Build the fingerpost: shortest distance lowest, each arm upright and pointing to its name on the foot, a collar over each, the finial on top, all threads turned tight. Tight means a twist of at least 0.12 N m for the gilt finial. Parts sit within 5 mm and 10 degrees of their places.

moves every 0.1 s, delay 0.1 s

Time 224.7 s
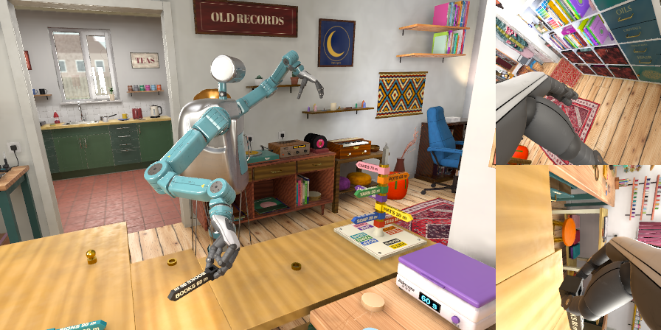C515 R479612418451574454568500427010t515529624i515565625m507544567e425576493 L582517648500600500401500511096t515512623i521394624m504394625e531505708

R556479525500499501500e532495473
R556478525500498501500m500501498
R555476525500496500500
R554474525500494500500
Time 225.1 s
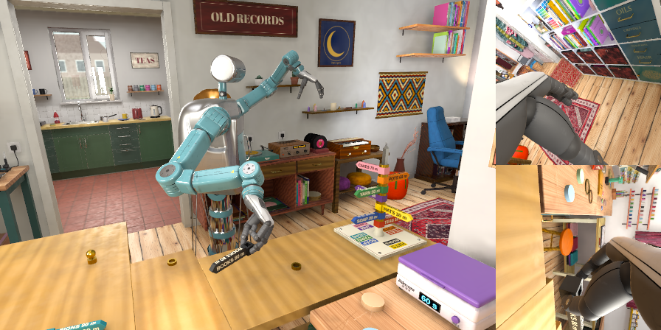C515 R503603430451573453569500428010t515529624i515565625m507544564e440574483 L582517648500600500401500511096t515512623i521394624m504394625e531505708

R552472525500493500500
R551469525500491500500
R549467525500488500500e535471479
R547466524500487500500e534472483
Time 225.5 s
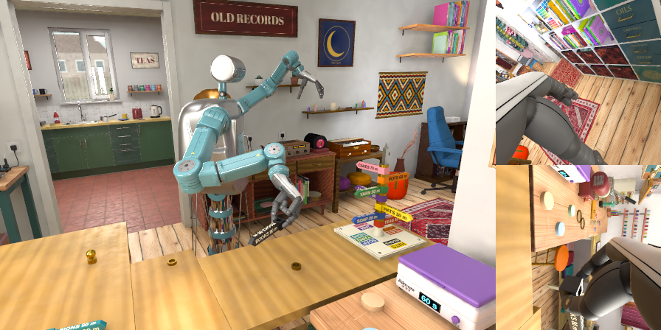C515 R525590441457573447578500437011t515529624i515565625m507545563e457564474 L582517648500600500401500511096t515512623i521394624m504394625e531505708

R545465522500486500500e535479489
R545466521500486500500e538492496
R545467521500487500500e542503502
R547467521500486500500e546508507
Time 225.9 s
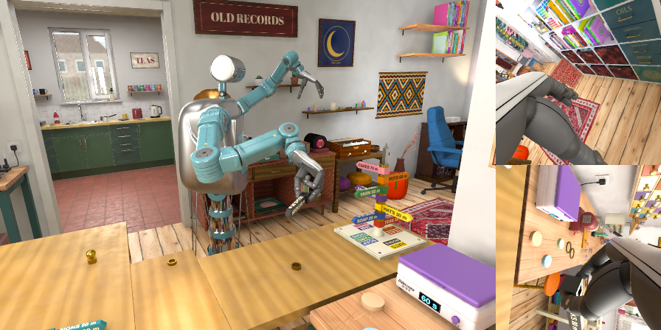C515 R543576451467572439588500453011t515529624i515565625m507545563e474560472 L582517648500600500401500511096t515512623i521394624m504394625e531505708

R549466521500486500500
R550465522499486499500
R551466522499486499500
R551467522499485499500
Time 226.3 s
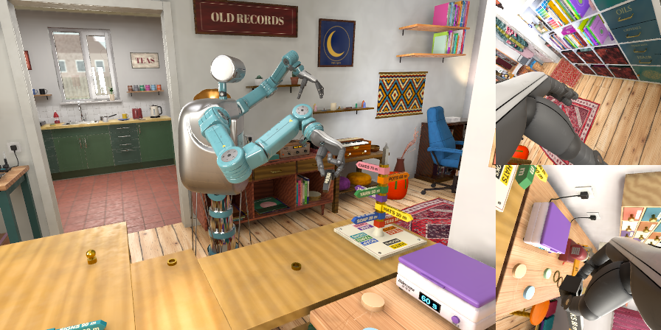C515 R564561461480572433596500472011t515529624i515565625m507545563e495560479 L582517648500600500401500511096t515512623i521394624m504394625e531505708

R551469523499485500500
R551472526499483500500
R551475529499482499500
R550479532499479499500
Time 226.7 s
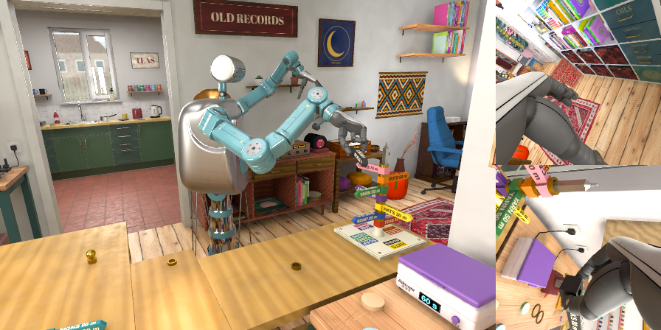C515 R586549473496571430600501495011t515529624i515565625m507545563e513554488 L582517648500600500401500511096t515512623i521394624m504394625e531505708

R549483534499477499500
R545488534499477499500
R541491532500478499500
R531494525500483499500
